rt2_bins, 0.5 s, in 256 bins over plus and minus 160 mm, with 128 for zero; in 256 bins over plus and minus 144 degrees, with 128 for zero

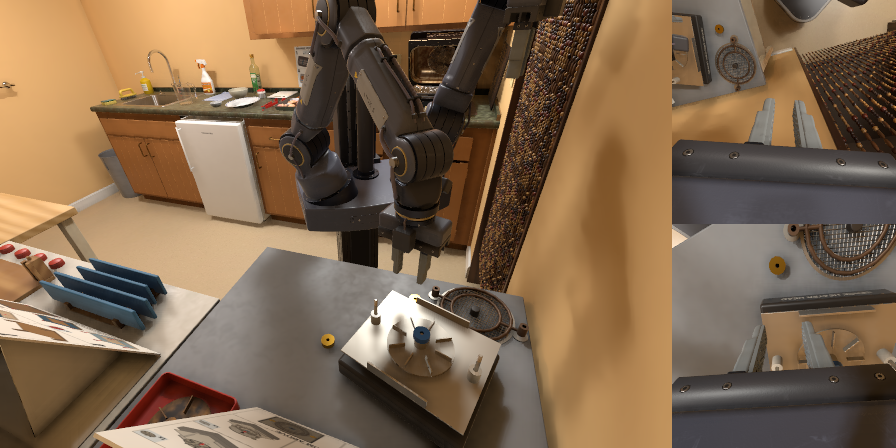R 497 -81 141, 0 0 -100, 79 62 0, 38. L 362 160 442, 0 0 -100, -61 79 0, 20. Base. Camera 884 -286 539, -82 15 -56, 23 97 -6

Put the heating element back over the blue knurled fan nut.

0 99 190 79 128 128 128 167 128 128 128 128 128 128 210 128 128 128
